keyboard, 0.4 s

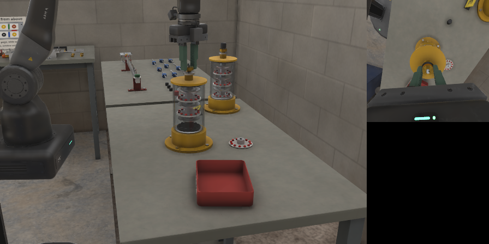R 15 220 1118, 0 100 0, 78 0 62, 27. Base. Camera 475, 0 34 94, 100 0 0

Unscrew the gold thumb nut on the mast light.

> q45 x9
